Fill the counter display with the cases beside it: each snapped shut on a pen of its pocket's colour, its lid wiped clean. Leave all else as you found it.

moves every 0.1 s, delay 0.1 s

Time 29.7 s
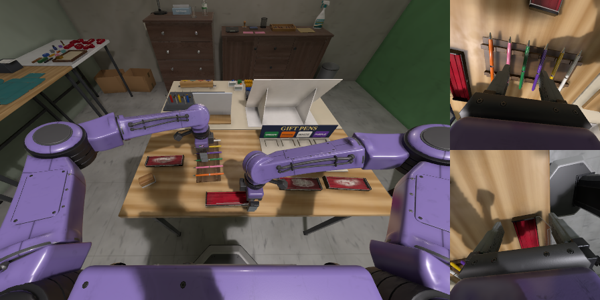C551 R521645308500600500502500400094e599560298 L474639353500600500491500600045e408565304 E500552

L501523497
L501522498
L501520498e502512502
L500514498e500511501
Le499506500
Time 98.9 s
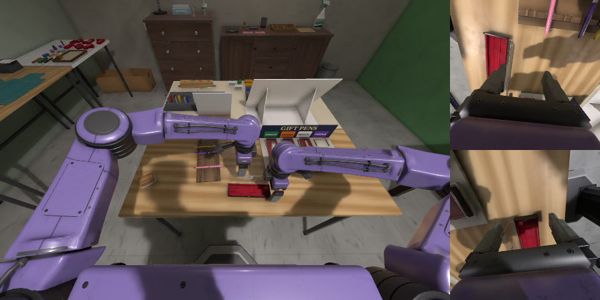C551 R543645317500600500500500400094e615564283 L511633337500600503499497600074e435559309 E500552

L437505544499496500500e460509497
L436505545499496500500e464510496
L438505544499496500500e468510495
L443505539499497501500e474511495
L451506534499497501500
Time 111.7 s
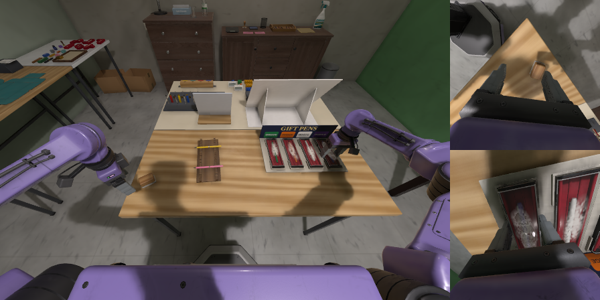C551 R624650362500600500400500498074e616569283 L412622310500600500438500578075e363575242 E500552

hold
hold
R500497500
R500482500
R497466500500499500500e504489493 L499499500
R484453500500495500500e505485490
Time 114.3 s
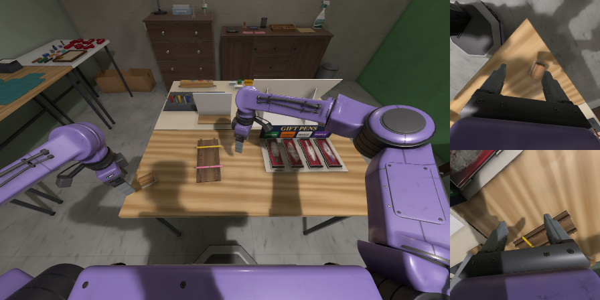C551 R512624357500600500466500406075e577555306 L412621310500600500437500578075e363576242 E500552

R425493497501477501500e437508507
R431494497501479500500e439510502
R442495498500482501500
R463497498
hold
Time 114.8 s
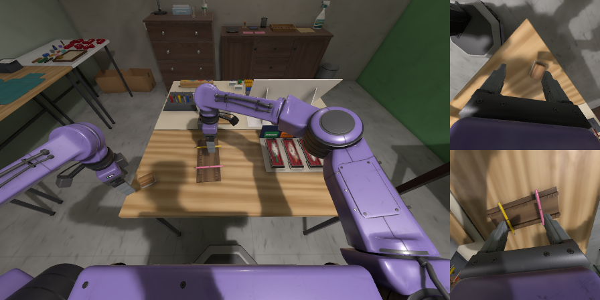C551 R481622356500600500498500400075e551559309 L412621310500600500437500578075e364576242 E500552

R496499500501499500500
hold
hold
R501500501 B500500501
B500500508
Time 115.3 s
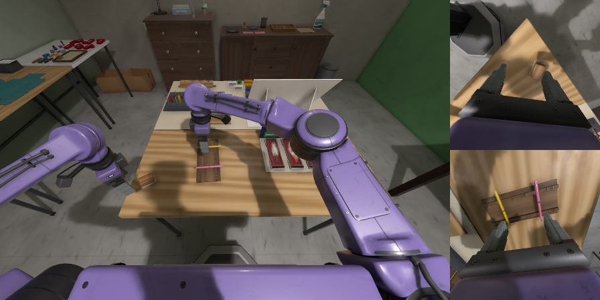C551 R476621355500600500503500400075e546560308 L412621310500600500437500578075e363576242 E500552

B500500521
R499500500 L500500499501499500500 B500500537
B500500552
R497500499 L498500499 B500500564
L498500499 B500500573
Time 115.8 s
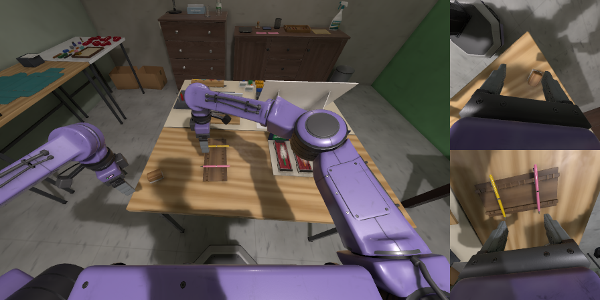C551 R476621355500600500503500400075e545560308 L412621309500600500437500578075e363576241 E500552

B500500577
R500499499 B500500579
R500499499500499500500 B500500577
B500500573
R500500500 B500500564
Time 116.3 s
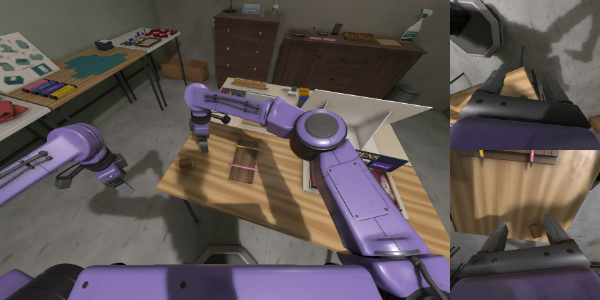C551 R476621355500600500503500400075e546560308 L411621309500600500437500577075e363576241 E500552

L501499500 B500500553
B500500538
R502500500 B500500523
L502500501
R503500501500501501500
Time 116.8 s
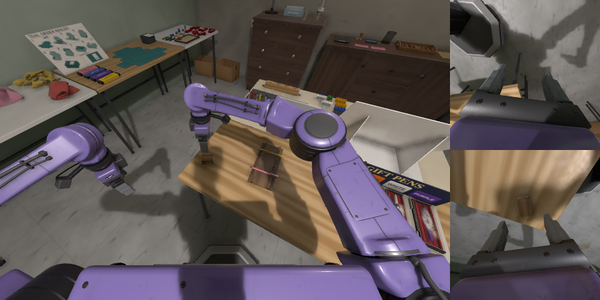C551 R476621355500600500504500400075e546560308 L412621309500600501437500578075e364576241 E500552

L502500501
hold
hold
hold
R500514500500500500490
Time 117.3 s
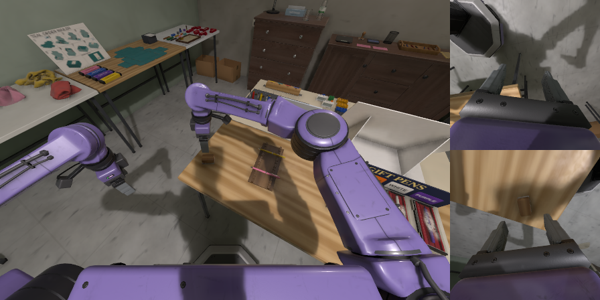C551 R477621355499600500503500400075e546560308 L412621310500600500437500578075e363576241 E500552

R500529500
R500542500
R499544501
R499537501e497520502
R499528500e497518502
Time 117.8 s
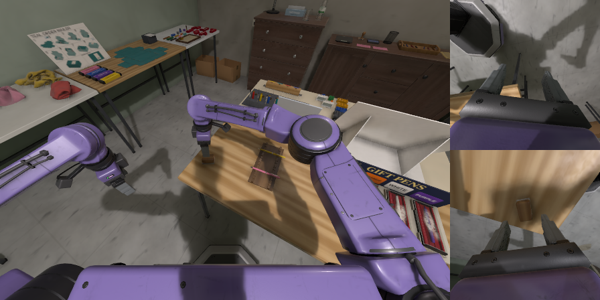C551 R476633355500600500503500400065e545565309 L412621310500600500437500578075e363576241 E500552

R500516500
hold
hold
hold
R500511499500500499500
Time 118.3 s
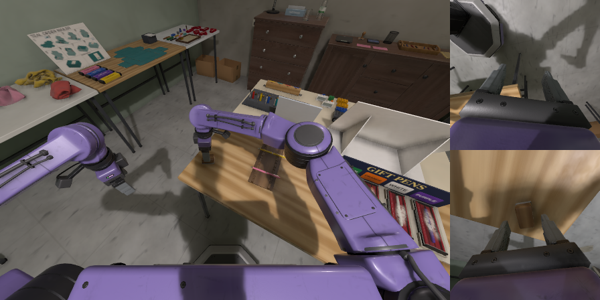C551 R476640356499600500503500400065e545569309 L412621310500600500437500578075e363576241 E500552

R500522500
R500530500
R501529501
R501519500
R501510500
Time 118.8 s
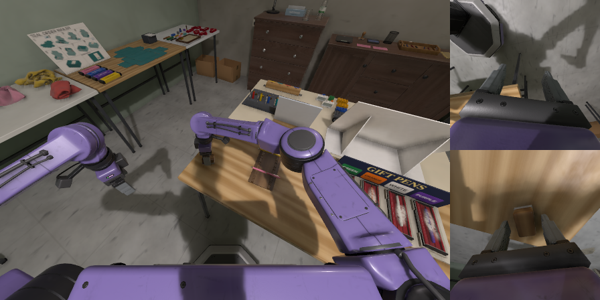C551 R476650356500600500503500400065e543574309 L412621310500600500437500578075e363576241 E500552

R500502500501500500500
hold
hold
E498500
E481500
E453500
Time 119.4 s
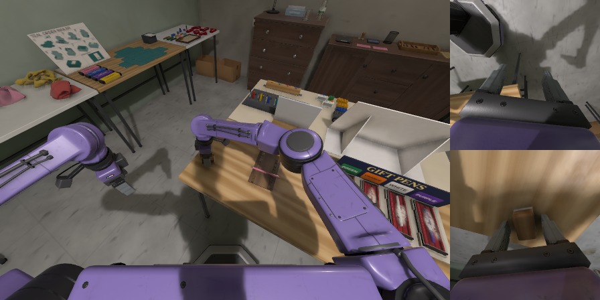C551 R476650356501600500503500400065e543574309 L412621310500600500437500577075e363576241 E500552

E425500
E411500
E420500
hold
hold
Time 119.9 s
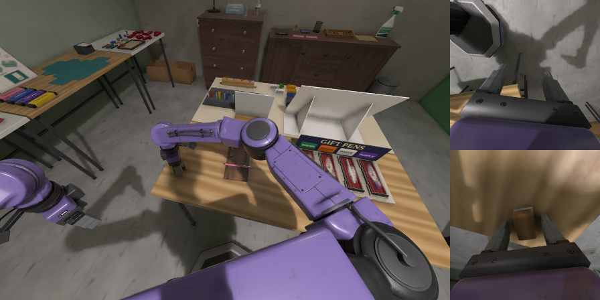C551 R439650343500600501534500406065e516574320 L392621279500600500416500554075e368576199 E482552

hold
hold
hold
hold
hold
R500500500500500500460
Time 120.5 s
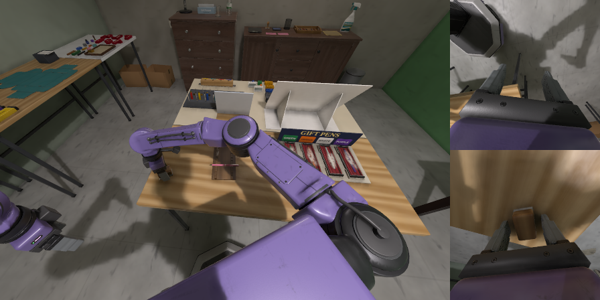C551 R429650337500600501543500410065e508574321 L388621269500600500411500546075e371576187 E476552

R500500500500500500460
R500500500500500500460
R501500500500500500490
R501494500500500500490
R501478500500500500490
R506461501e512480507
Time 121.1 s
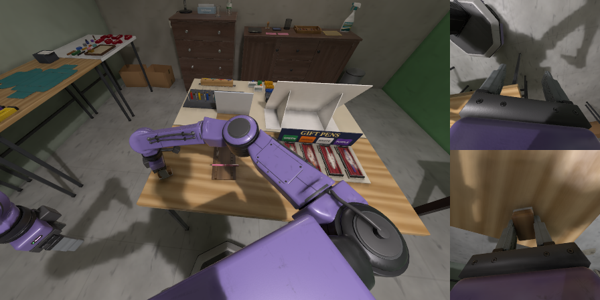C551 R429649337500600501543500410037e509573321 L388621269500600500411500546075e371576187 E476552

R524454504500501500500
R545460508500503500500
R565476511499504500500e565474528
R575489512499505500500e572481525
R580498512499505499500e576487519
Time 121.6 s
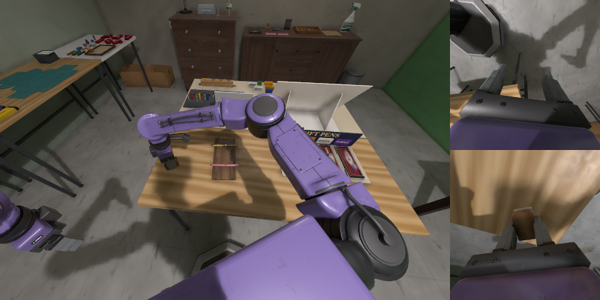C551 R447635340499600501540501408037e529562331 L388622269500600500411500545075e371576187 E476552

R581500512499505499500e575490512
R581501512499505499500e576492505
R581501512499505499500e575496499
R581501513499505499500e575500493
R581501513499505499500e574504487
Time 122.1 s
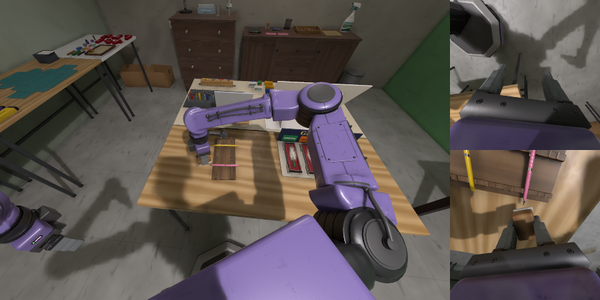C551 R477634345499600501533501406037e555559334 L388621269500600500411500546075e371576187 E476552

R581500513500505499500e572506481
R581501512500505499500e570509475
R581501512500505499500e568512469
R581501511499505499500e564515464
R581501510499505499500e562520458
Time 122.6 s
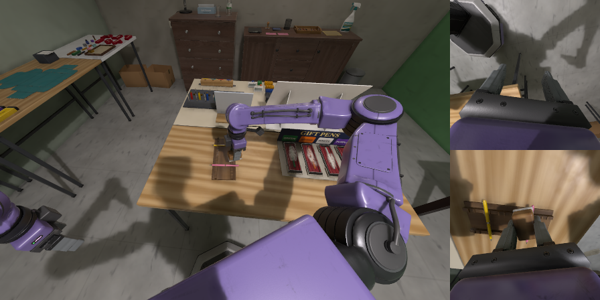C551 R511635351499600501526501404037e586562325 L388621269500600500411500546075e371576187 E476552

R581501508500505499500
R581501506500505499500
R581501503500505499500
R581501499499506499500
R582501496499506499500
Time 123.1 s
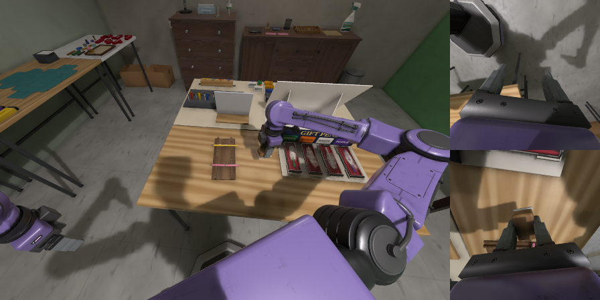C551 R544634354499600501520501402037e610571306 L388621269500600500411500546075e371576187 E476552

R582501493499507499500
R582501490500507499500
R581501487500507499500
R581501484500507499500
R580501482499506499500
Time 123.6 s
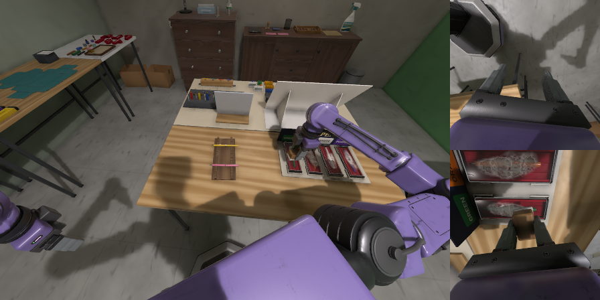C551 R578634351499600501510501400037e621585281 L388621269500600500411500546075e371576187 E476552

R580501480499507499500
R580501479499507499500
R580501478499507499500
R580501478499507499500
R579501479500507499500
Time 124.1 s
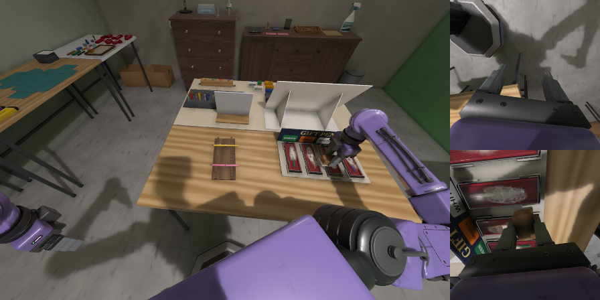C551 R611635343499600500500500400037e622593262 L388621269500600500411500546075e371576187 E476552

R579502479500507499500
R572505481500506499500
R554514485499504499500e496511496
R533521491e495514499
R514524495
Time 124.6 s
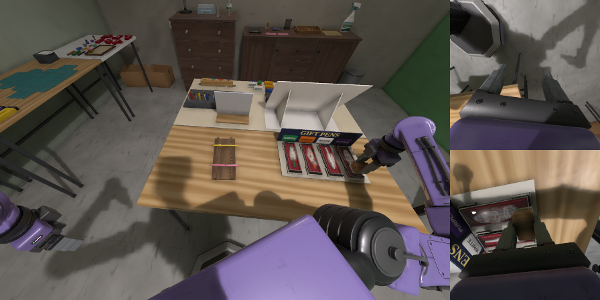C551 R640637336499600500492500400037e621596255 L388621269500600500411500546075e371576187 E476552

R506519504
R504510524
R505504547
R506504567e504482564
R507505575e500475572
